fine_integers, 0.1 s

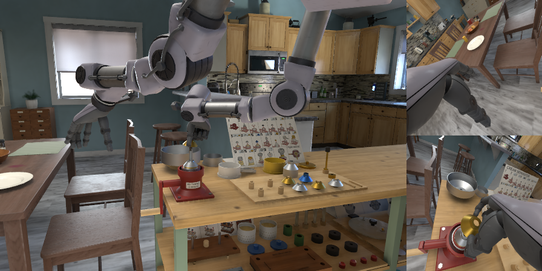R 497 -358 995, 19 7 -98, 25 -97 -3, 29, tips 16 16 109, 24 76 110, 5 44 67, -12 41 60, -27 39 54. L 641 -27 1046, 0 0 -100, -100 0 0, 96, tips 15 12 123, 26 -105 124, 5 -106 125, -16 -106 122, -40 -102 103. Base. Camera -34 564 1241, 45 -87 -19, -89 -46 0
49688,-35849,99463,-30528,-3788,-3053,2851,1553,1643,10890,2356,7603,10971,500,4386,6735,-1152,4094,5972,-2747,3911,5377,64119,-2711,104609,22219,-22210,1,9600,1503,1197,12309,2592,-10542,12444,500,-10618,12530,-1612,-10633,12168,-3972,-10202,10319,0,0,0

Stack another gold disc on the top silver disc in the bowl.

49688,-35849,97663,-30528,-3795,-3054,1359,1626,2096,10801,2359,7041,10808,500,4382,6763,-1148,4097,5963,-2724,3869,5415,64117,-2709,104604,22222,-22208,2,9600,1500,1196,12309,2592,-10542,12444,500,-10618,12530,-1612,-10633,12168,-3972,-10201,10319,12,-7,-1
